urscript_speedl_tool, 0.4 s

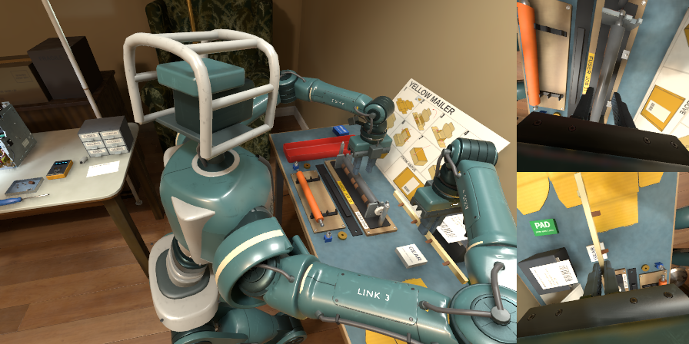R 373 521 388, 1 100 0, -98 1 -17, 7. L 313 571 656, 1 100 0, 98 -1 18, 33. Base. Camera 679, -2 66 75, 100 3 0

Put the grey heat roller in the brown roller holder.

speedl(in_tool([0.000, 0.000, 0.000, 0.00, 0.00, 0.00]), a=5) # right
rq_move(254) # right
speedl(in_tool([0.003, -0.001, 0.076, 0.02, 0.01, 0.00]), a=5) # left
rq_move(177) # left
set_base([0.000, 0.000, 0.000])
